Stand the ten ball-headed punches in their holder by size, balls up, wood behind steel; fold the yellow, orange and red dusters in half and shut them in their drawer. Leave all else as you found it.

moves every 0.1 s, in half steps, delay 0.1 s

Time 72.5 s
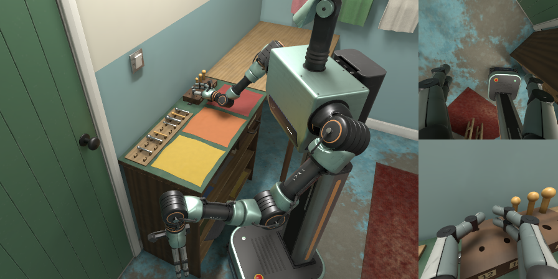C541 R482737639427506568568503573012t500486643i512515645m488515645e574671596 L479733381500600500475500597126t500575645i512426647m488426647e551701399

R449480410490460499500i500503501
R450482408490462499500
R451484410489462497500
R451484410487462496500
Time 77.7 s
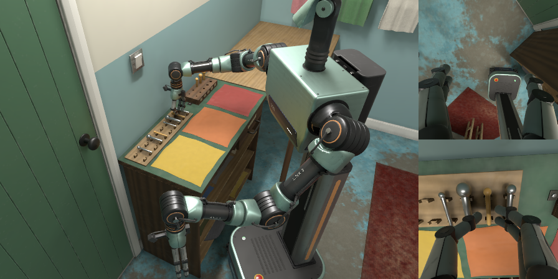C541 R462743588500600500544500590022t500480645i512519647m488519647e541673592 L479733381500600500475500597126t500575645i512426647m488426647e551701399

R503520500
R501520499
R503516497
R503510500
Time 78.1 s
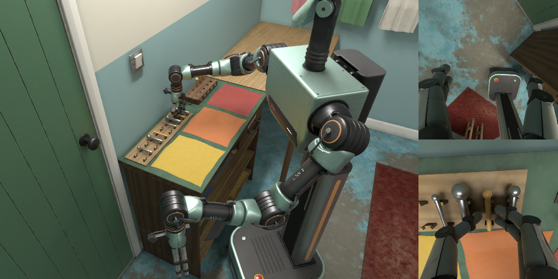C541 R462747588500600500544500590022t500480645i512519647m488519647e541676589 L479733381500600500475500597126t500575645i512426647m488426647e551701399

R503504500
hold
hold
Rt500504500i500495500m500495500
Rm500494500
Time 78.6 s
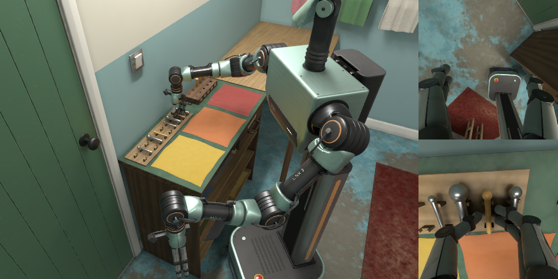C541 R462748588500600500544500590022t500480645i512519647m488519647e540677588 L479733381500600500475500597126t500575645i512426647m488426647e551701399

Rt500505500i500494500m500494500
Rt500505500i500494500m500494500
Rt500504500i500494500m500494500
Rt500504500i500494499m500494499
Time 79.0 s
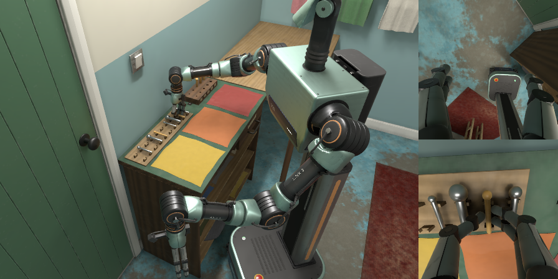C541 R462748588500600500544500590008t500487645i512512647m488512647e541677589 L479733381500600500475500597126t500575645i512426647m488426647e551701399

R503498497t500503499i500497499m500496499
Rt500511495i500492496m500491496
Rt500518490i500486493m500485492
Rt500520489i500484492m500483491
